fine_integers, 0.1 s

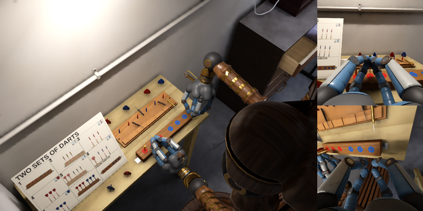R 487 -151 109, -10 38 -92, -79 -59 -16, 22, tips 0 -21 179, 20 0 179, 0 20 179, -20 0 179. L 502 87 105, 99 -5 9, -10 -70 70, 1, tips 0 10 179, 11 -1 180, 1 -11 179, -11 0 179. Base. Camera 46 575 1431, 37 -40 -84, -70 -71 3
48701,-15146,10863,-25337,12279,3694,2156,0,-2066,17892,2002,-45,17873,1,2049,17895,-2000,-40,17872,50247,8663,10535,16690,6432,17923,110,0,977,17883,1141,-56,17967,65,-1093,17901,-1115,12,17900,0,0,0

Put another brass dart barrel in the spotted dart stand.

48745,-15139,10841,-25339,12284,3697,2129,0,-2042,17892,2035,-49,17889,1,2082,17911,-2034,-49,17889,50296,8587,10236,16624,6347,17916,0,0,66,17373,-363,38,17067,-30,220,17099,293,7,17092,0,2,2
